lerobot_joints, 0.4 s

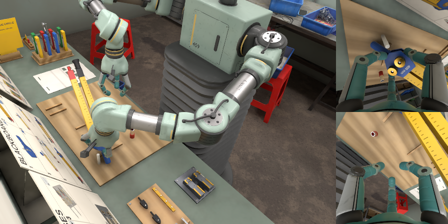R joints 102 30 -100 114 -113 100 -59, 439 -111 981, 0 -1 -100, 34 -94 1, 39, tips 0 -28 147, 24 14 147, -24 14 147. L joints 74 15 -77 67 -119 94 -20, 573 2 869, -9 -35 -93, 76 -62 16, 50, tips 0 39 146, 17 -11 145, -34 -21 146. Torso joints 363. Base. Camera 855 556 1586, -54 -51 -67, -74 66 10
{"right_j1.pos": 102.5, "right_j2.pos": 30.5, "right_j3.pos": -100.3, "right_j4.pos": 113.7, "right_j5.pos": -112.8, "right_j6.pos": 99.6, "right_j7.pos": -58.8, "right_grip.pos": 28, "right_thumb_x.pos": 0.0, "right_thumb_y.pos": -27.7, "right_thumb_z.pos": 146.7, "right_index_x.pos": 24.0, "right_index_y.pos": 13.9, "right_index_z.pos": 146.7, "right_middle_x.pos": -24.2, "right_middle_y.pos": 13.8, "right_middle_z.pos": 146.9, "left_j1.pos": 74.0, "left_j2.pos": 14.9, "left_j3.pos": -77.3, "left_j4.pos": 67.3, "left_j5.pos": -118.9, "left_j6.pos": 94.4, "left_j7.pos": -20.1, "left_grip.pos": 35, "left_thumb_x.pos": 0.0, "left_thumb_y.pos": 38.5, "left_thumb_z.pos": 146.3, "left_index_x.pos": 17.3, "left_index_y.pos": -11.0, "left_index_z.pos": 144.9, "left_middle_x.pos": -34.1, "left_middle_y.pos": -21.1, "left_middle_z.pos": 146.2, "t1.pos": 363.0, "forward.pos": 0.0, "left.pos": 0.0, "turn_left.pos": 0.0}

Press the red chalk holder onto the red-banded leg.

{"right_j1.pos": 93.4, "right_j2.pos": 18.3, "right_j3.pos": -101.7, "right_j4.pos": 108.3, "right_j5.pos": -119.2, "right_j6.pos": 94.6, "right_j7.pos": -48.6, "right_grip.pos": 28, "right_thumb_x.pos": 0.0, "right_thumb_y.pos": -28.2, "right_thumb_z.pos": 146.3, "right_index_x.pos": 24.5, "right_index_y.pos": 14.2, "right_index_z.pos": 146.3, "right_middle_x.pos": -24.8, "right_middle_y.pos": 14.0, "right_middle_z.pos": 146.2, "left_j1.pos": 73.9, "left_j2.pos": 15.1, "left_j3.pos": -77.1, "left_j4.pos": 67.5, "left_j5.pos": -118.6, "left_j6.pos": 94.3, "left_j7.pos": -20.2, "left_grip.pos": 25, "left_thumb_x.pos": 0.0, "left_thumb_y.pos": 25.2, "left_thumb_z.pos": 143.0, "left_index_x.pos": 14.0, "left_index_y.pos": -9.1, "left_index_z.pos": 143.8, "left_middle_x.pos": -19.4, "left_middle_y.pos": -5.8, "left_middle_z.pos": 140.2, "t1.pos": 363.1, "forward.pos": -0.1, "left.pos": 0.0, "turn_left.pos": 0.0}
